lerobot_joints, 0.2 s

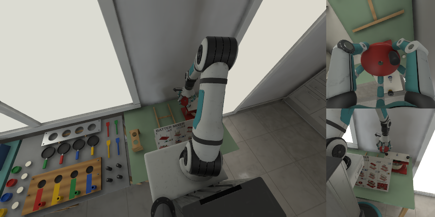R joints 21 38 107 0 35 53, 539 -183 1020, 0 0 -100, 28 -96 0, 92, tips 0 -55 146, 53 -17 146, 32 44 146, -31 43 146, -51 -17 146. Torso joints 860. Base. Camera 11 166 1794, 54 -16 -83, -28 -96 0
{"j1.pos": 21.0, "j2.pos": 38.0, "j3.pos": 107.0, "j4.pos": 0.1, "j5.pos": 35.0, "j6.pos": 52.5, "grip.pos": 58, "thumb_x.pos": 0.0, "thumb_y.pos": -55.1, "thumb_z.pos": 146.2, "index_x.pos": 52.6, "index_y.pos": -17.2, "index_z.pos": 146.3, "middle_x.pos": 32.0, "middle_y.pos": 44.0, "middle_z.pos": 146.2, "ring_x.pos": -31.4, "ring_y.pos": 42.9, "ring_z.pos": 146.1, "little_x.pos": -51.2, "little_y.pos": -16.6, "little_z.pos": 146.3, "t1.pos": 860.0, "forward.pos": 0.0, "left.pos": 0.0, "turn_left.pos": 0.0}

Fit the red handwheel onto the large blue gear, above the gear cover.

{"j1.pos": 26.6, "j2.pos": 38.4, "j3.pos": 103.1, "j4.pos": 0.1, "j5.pos": 38.5, "j6.pos": 43.5, "grip.pos": 49, "thumb_x.pos": 0.0, "thumb_y.pos": -34.7, "thumb_z.pos": 142.1, "index_x.pos": 24.1, "index_y.pos": -7.5, "index_z.pos": 139.5, "middle_x.pos": 14.8, "middle_y.pos": 20.1, "middle_z.pos": 139.2, "ring_x.pos": -14.2, "ring_y.pos": 19.2, "ring_z.pos": 139.0, "little_x.pos": -23.6, "little_y.pos": -7.1, "little_z.pos": 139.5, "t1.pos": 860.1, "forward.pos": -0.1, "left.pos": 0.1, "turn_left.pos": 0.0}
